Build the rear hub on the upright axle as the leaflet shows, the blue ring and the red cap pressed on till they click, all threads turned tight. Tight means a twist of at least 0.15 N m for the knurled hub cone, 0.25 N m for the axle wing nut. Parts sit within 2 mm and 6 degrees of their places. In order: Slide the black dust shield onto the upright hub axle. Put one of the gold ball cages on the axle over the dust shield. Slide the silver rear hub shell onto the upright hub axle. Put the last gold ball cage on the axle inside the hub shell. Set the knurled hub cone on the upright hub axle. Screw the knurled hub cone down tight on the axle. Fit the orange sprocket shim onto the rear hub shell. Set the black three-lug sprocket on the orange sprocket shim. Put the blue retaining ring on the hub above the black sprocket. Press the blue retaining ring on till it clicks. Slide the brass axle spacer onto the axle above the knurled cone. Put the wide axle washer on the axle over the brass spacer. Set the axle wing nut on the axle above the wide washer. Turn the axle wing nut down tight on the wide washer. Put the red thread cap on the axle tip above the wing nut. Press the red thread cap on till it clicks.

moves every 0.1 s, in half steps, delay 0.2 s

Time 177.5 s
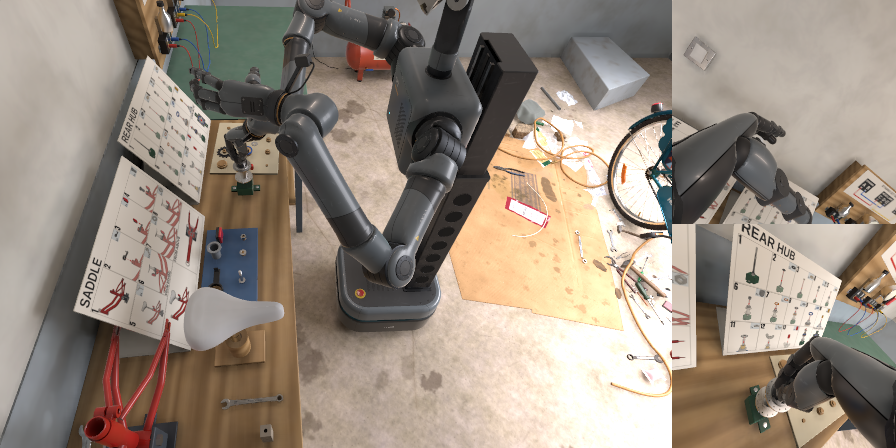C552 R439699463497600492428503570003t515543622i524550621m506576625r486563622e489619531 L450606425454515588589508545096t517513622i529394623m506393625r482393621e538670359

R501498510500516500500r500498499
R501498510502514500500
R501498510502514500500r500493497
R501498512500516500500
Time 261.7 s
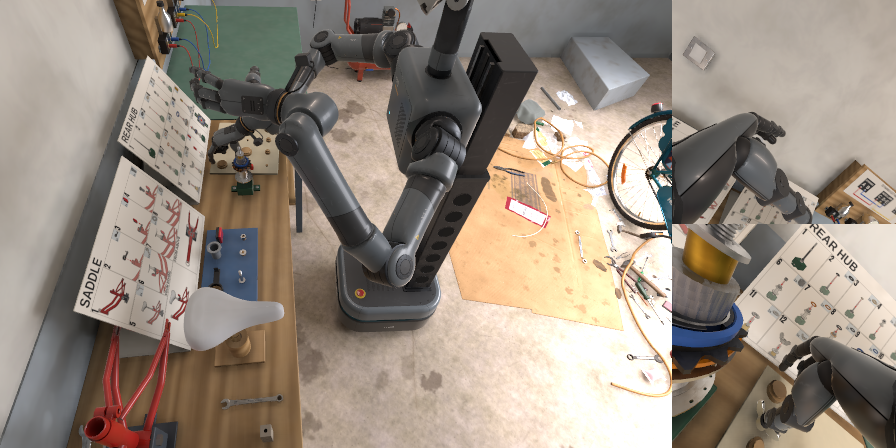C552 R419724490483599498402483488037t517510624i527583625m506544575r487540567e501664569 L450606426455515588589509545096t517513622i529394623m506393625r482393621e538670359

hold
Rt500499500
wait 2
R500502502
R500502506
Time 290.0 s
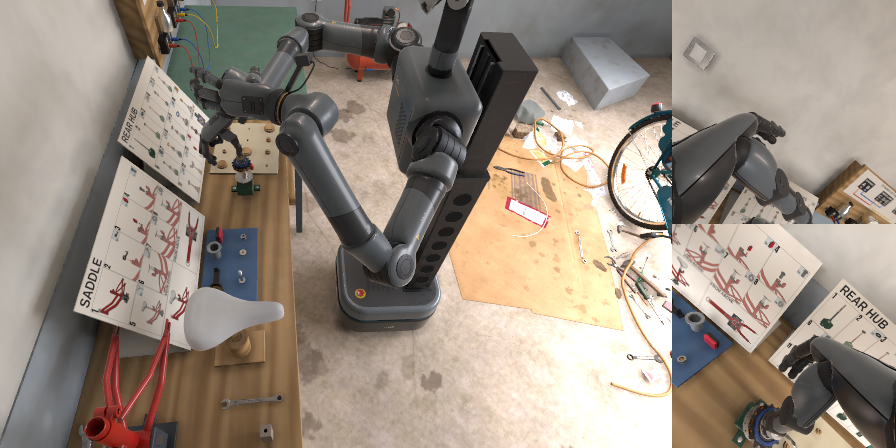C552 R429692460521598498405520477060t518506623i527582625m506582625r487541567e488641547 L450606425454515588589509545096t517513622i529394623m506393625r482393621e539670359

R489500539t498507500
R505502539
R517502535t496503500
R528502526t495500500
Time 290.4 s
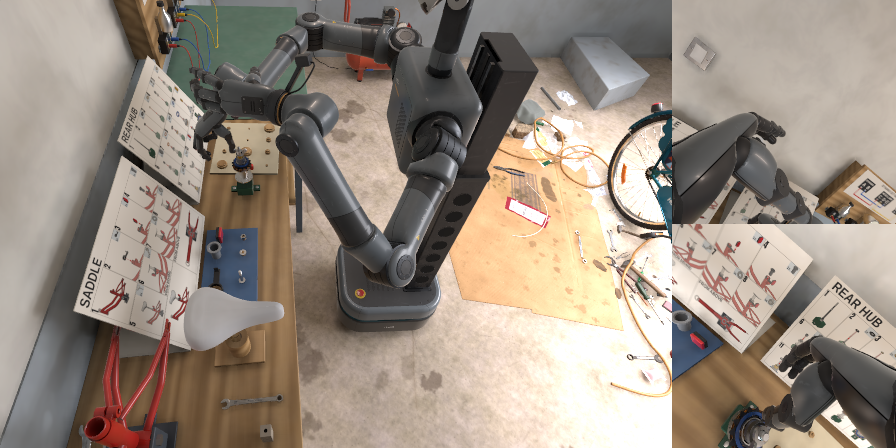C552 R425691466520598498405519477052t521513623i527582625m506582625r487541567e489641551 L450606425454515588589509545096t517513622i529394623m506393625r482393621e539670359

R535502515t495497500
R536502501t496495500e507492517
R535500489t498493500
R528498476t499492500
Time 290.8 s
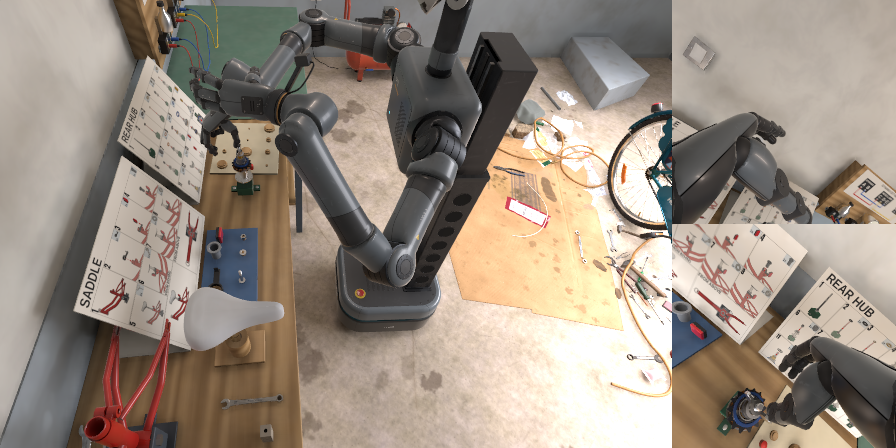C552 R431692470520598498405519477048t516518623i527582625m506582625r487541567e491641557 L450606426455515588589509545096t517513622i529394623m506393625r482393621e539670359

R519500467t501493500
R505500462t502494500
R493500465t503496500
R482498471t504498501
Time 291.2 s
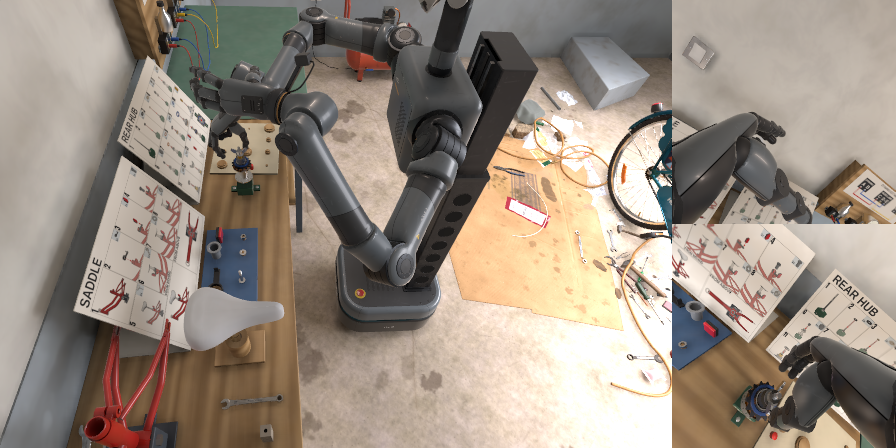C552 R436692466520598498405519477055t513511623i527582625m506582625r487541567e490641554 L450606426455515588589509545096t517513622i529394623m506393625r482393621e539670360

R474498478t504500501
R469498490t504503501
R466498501t504506500
R473498506t503508500
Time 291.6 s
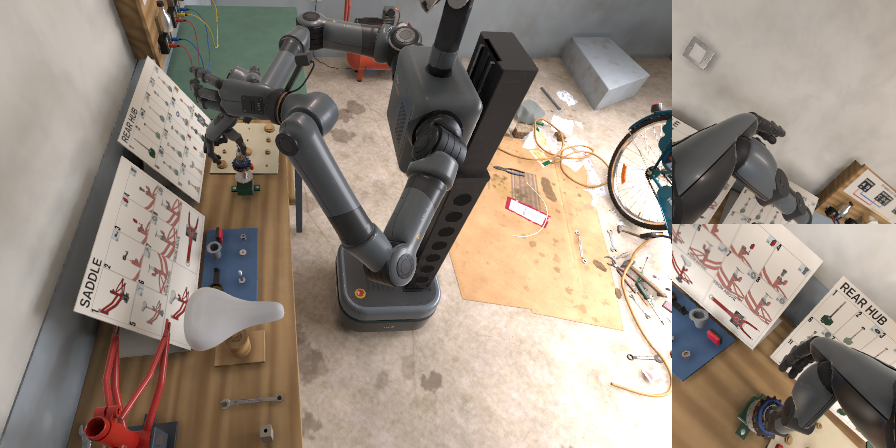C552 R432692460521598498405520477062t515504623i527582625m506582625r487541567e489641548 L450606426455515588589509545096t517513622i529394623m506393625r482393621e539670359

Rt502510500
Rt500511500
Rt499512500
Rt498513500
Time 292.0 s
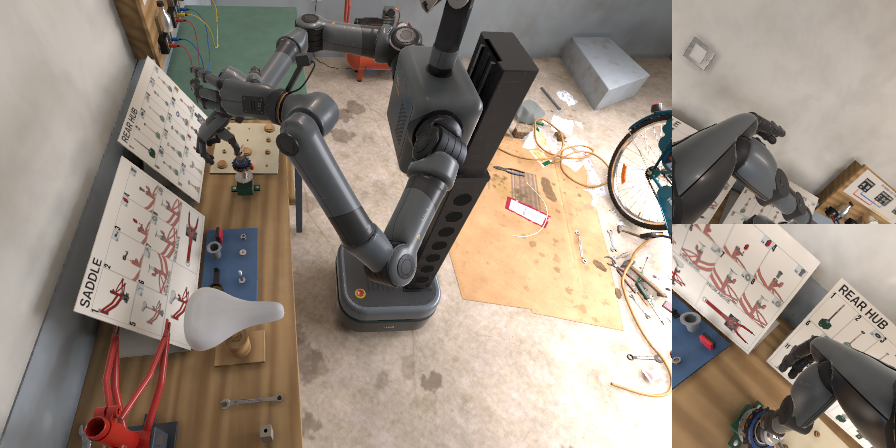C552 R428692460521598498405519477062t520504623i527582625m506582625r487541567e488641547 L451605425454515588589509545096t517513622i529394623m506393625r482393621e539670359

R492500503t498513500
R487500509t498512500
R485500515t497512499
R482502521t497512499
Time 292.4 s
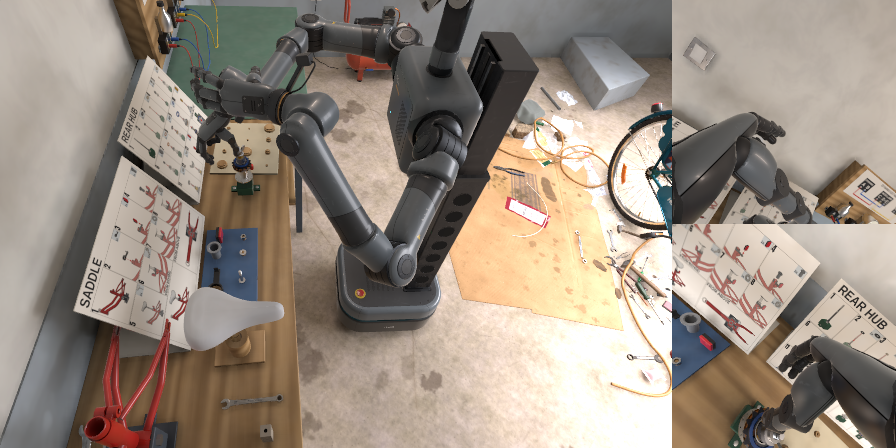C552 R428692460520598498405519477057t519509624i527582625m506582625r487541567e488641547 L451605425454515588589509545096t517513622i529394623m506393625r482393621e539670359

R482502525t496512499
R482502527t495512499
R484502527t493512499
R484502527t491512499
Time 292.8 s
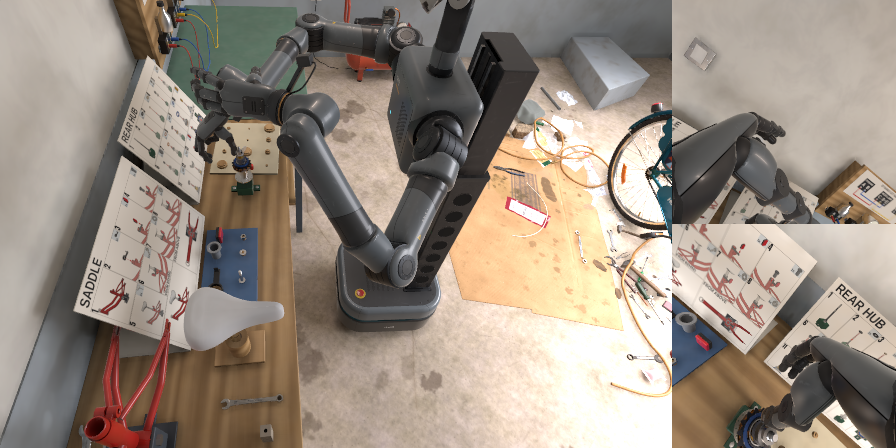C552 R427691462520598497405519477056t522510624i527582625m506582625r487541567e488642548 L451605425454515588589509545096t517513622i529394623m506393625r482393621e539670359

R486502523 L495500508
Rt489512498
R486502521502500500500t488512498
Rt487512498 L494502506
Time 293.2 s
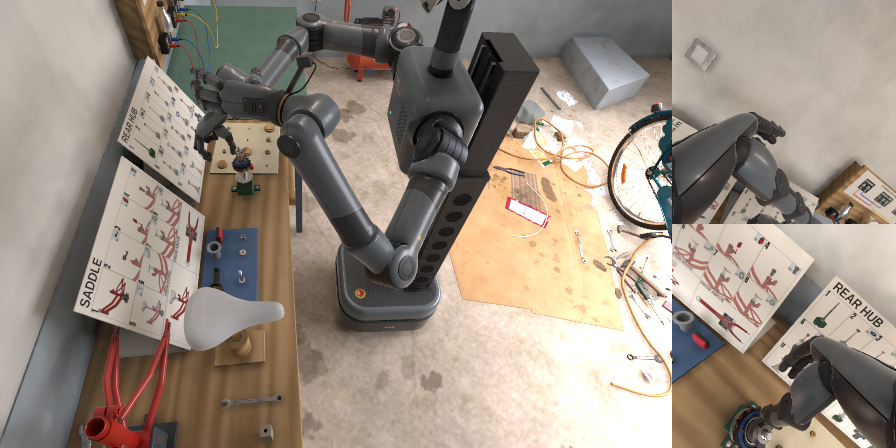C552 R426691463520598497405519477055t523511624i527582625m506582625r487541567e489642549 L451605425454515588589509545096t517513622i529394623m506393625r482393621e539669359

R487502519t486511498
R487502517t484509498i500503500m500503500
R491502511t483508498
R494502506t483508498
